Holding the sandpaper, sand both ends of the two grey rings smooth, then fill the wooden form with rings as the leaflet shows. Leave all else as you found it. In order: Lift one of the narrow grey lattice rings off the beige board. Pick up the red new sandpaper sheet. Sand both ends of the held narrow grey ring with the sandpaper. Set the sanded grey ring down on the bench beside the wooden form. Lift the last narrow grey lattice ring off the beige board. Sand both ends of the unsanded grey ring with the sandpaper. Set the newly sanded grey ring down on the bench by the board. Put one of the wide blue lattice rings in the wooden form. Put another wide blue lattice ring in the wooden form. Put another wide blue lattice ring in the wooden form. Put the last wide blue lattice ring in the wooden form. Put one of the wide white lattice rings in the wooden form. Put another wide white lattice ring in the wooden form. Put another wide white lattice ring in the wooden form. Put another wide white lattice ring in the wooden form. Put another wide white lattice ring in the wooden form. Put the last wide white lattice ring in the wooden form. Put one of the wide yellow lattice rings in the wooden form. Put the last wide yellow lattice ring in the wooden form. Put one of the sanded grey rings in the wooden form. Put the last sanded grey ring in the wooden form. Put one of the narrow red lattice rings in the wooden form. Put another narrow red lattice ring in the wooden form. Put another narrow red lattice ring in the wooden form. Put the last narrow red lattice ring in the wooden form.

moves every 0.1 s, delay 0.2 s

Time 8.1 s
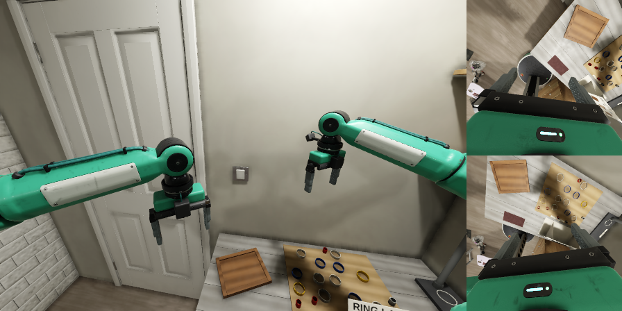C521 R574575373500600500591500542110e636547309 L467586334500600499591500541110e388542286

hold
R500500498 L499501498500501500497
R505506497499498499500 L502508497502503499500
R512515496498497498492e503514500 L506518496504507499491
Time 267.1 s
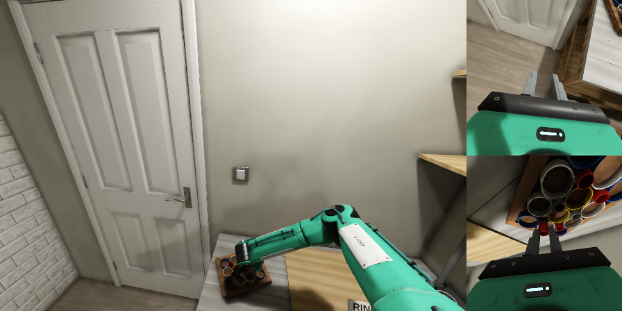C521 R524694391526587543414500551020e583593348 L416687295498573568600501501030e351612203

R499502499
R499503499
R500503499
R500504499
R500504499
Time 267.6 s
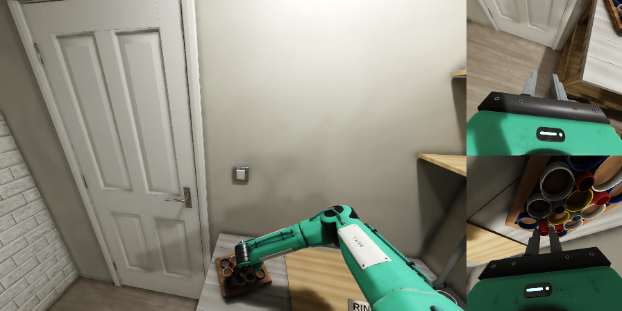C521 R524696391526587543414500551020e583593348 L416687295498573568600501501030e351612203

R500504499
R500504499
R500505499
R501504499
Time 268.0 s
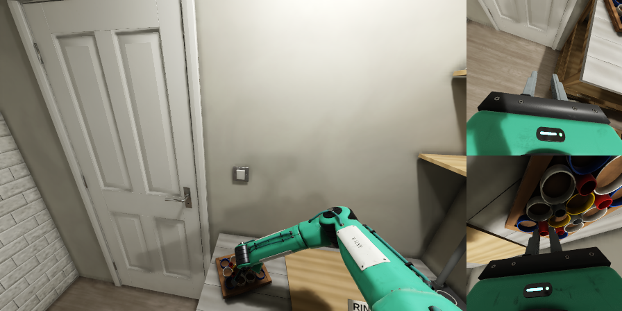C521 R524698391525587543414500551020e582595347 L416687295498573568600501501030e351612203

R501504499
R500504499
R500503499
R500501500
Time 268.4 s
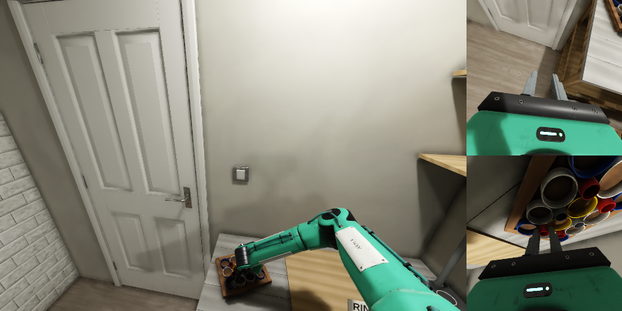C521 R524700391526587543414500551020e581596347 L416687295498573568600501501030e351612203

R501500500500500500510
R501500500500500500504
hold
hold
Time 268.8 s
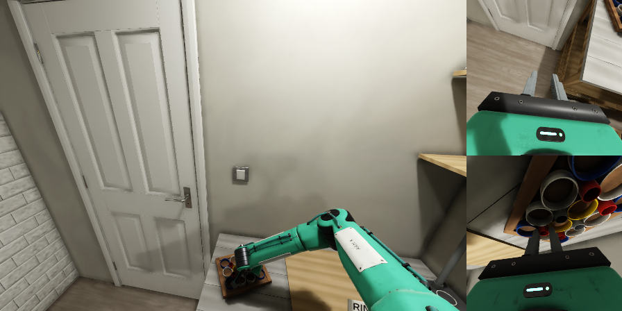C521 R524701392526587543414500551024e581596347 L416687295498573568600501501030e351612203

hold
hold
R501490499500500500507 L501499499500500500540
R502479497500500500523 L501499499500500500540
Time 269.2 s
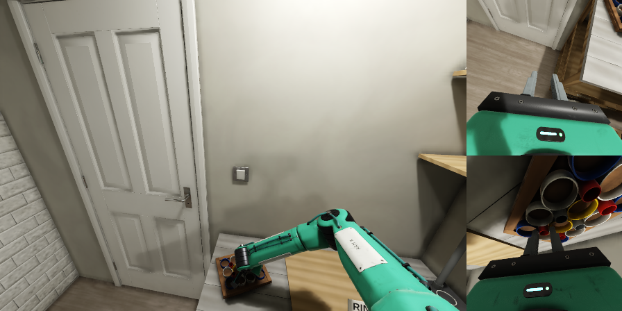C521 R524701391526587543414500551024e581596347 L416687295498573568600501501033e351612203

R504465492 L500499499500500500540
R507458483500500500528e519476500 L500499499500500500540
R511454475 L500499499500500500530
R514455468500500500532
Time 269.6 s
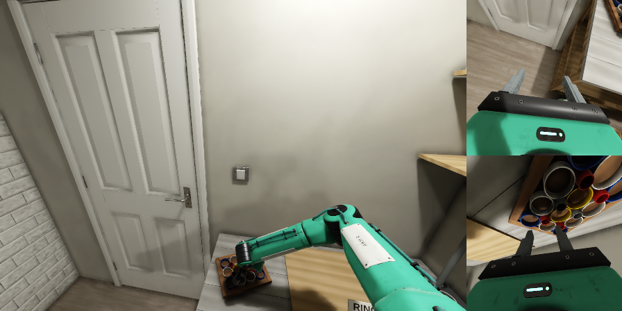C521 R525688388525587543414500550068e587589347 L416687295499574568600501501102e351612203

R516458467
R515462469500501500514
R511471475
R507481483
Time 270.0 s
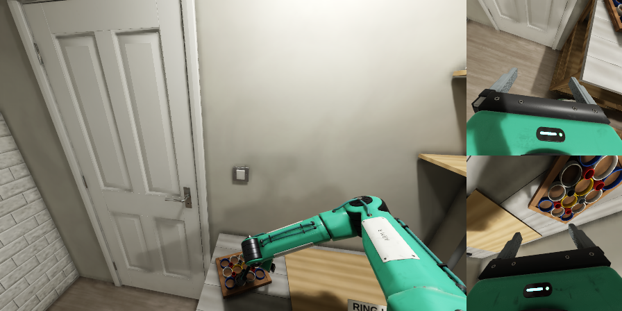C521 R531671375525587543414500550110e600581344 L416687295499574568600501501110e351612203

R503490491
hold
hold
hold
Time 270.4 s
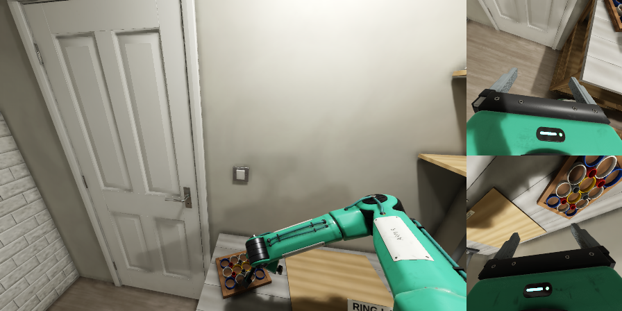C521 R533666371525587543414500551110e603579342 L416687295499574568600501501110e351612203

hold
hold
hold
hold
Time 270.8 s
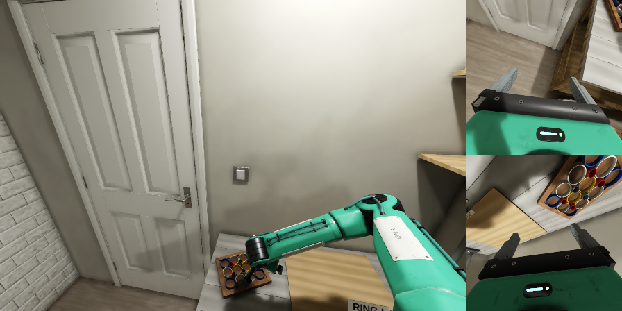C521 R533666371525587543414500551110e603579342 L416687295499574568600501501110e351612203

hold
hold
hold
hold
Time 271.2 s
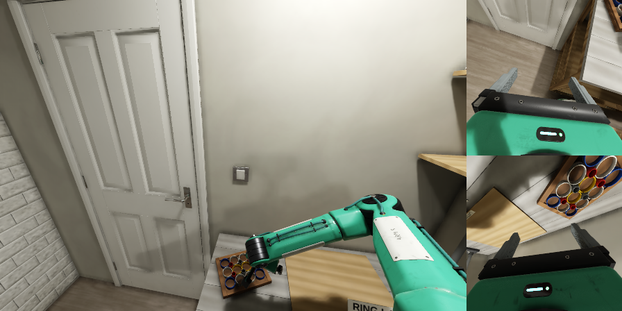C521 R533666371525587543414500551110e603579342 L416687295499574568600501501110e351612203

done
